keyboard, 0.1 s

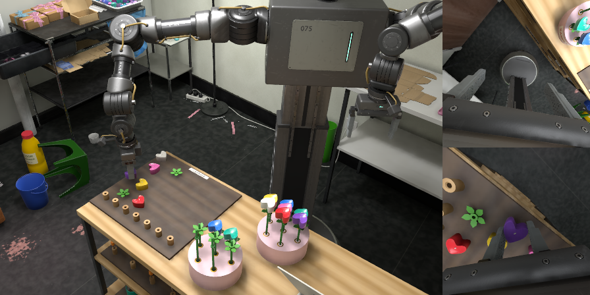R -320 995 1180, 0 100 0, -21 0 98, 39. L 441 723 1034, 0 100 0, -100 0 7, 110. Camera 1043, 0 60 80, 100 0 0

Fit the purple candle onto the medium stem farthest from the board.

R> d8 r21 s9 q1 x5
